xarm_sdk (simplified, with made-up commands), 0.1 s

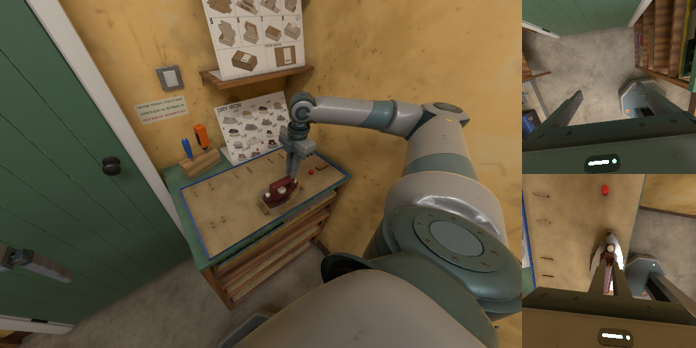R 458 -417 151, 0 0 -100, -100 1 0, 15. L 496 344 143, 0 0 -100, 0 -100 0, 128. Base. Head -34 44. Camera 122 -46 621, 59 -40 -70, -56 -83 0
right.set_servo_cartesian([457.9, -416.7, 150.5, 179.9, 0.1, -90.6])
right.set_gripper_position(103)
left.set_servo_cartesian([496.1, 344.3, 142.5, 180.0, 0.1, 0.0])
left.set_gripper_position(850)
base.move(0.0, 0.0, 0.0)
head.move(-34.2, 44.3)

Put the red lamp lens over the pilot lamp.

right.set_servo_cartesian([459.7, -428.3, 149.6, 179.8, 0.1, -90.6])
right.set_gripper_position(216)
left.set_servo_cartesian([495.9, 344.2, 142.6, 179.9, 0.2, 0.0])
base.move(-0.1, 0.1, 0.0)
